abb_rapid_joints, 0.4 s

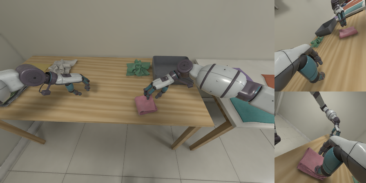R joints 88 51 -75 98 125 -61 -76, 634 -101 866, -7 31 -95, -23 92 32, 48, tips 21 24 153, 30 92 155, 6 92 155. L joints 99 80 -87 115 88 -34 -14, 650 344 905, 13 -6 -99, -70 70 -13, 30, tips 21 -33 153, 30 -83 155, 6 -83 154. Torso joints 443. Base. Head 0 49. Camera 212 0 1395, 66 0 -75, 0 -100 0
T_ROB_R: MoveAbsJ [87.9,50.8,-75.3,97.5,124.8,-60.6,-76.2], vmax, fine, tool0;
T_ROB_R: g_MoveTo 47.8;
T_ROB_R: Set_thumb [20.9,23.7,153.3];
T_ROB_R: Set_index [29.8,91.8,154.9];
T_ROB_R: Set_middle [5.9,92.0,154.5];
T_ROB_L: MoveAbsJ [98.9,79.8,-87.1,114.7,88.2,-33.8,-14.3], vmax, fine, tool0;
T_ROB_L: g_MoveTo 30.4;
T_ROB_L: Set_thumb [21.2,-32.5,153.2];
T_ROB_L: Set_index [30.1,-83.2,154.8];
T_ROB_L: Set_middle [6.0,-83.5,154.4];
Set_torso [442.9];
Set_base [0.0,0.0,0.0];
Set_head [-0.1,48.7];

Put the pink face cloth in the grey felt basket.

T_ROB_R: MoveAbsJ [93.8,48.0,-80.8,101.7,114.5,-59.0,-64.6], vmax, fine, tool0;
T_ROB_R: g_MoveTo 48.3;
T_ROB_R: Set_thumb [21.1,23.2,153.3];
T_ROB_R: Set_index [29.8,91.8,154.8];
T_ROB_R: Set_middle [6.0,92.0,154.5];
T_ROB_L: MoveAbsJ [98.8,79.7,-87.2,114.7,88.1,-33.7,-14.3], vmax, fine, tool0;
T_ROB_L: Set_thumb [21.5,-32.2,153.1];
T_ROB_L: Set_middle [6.0,-83.6,154.4];
Set_torso [443.8];
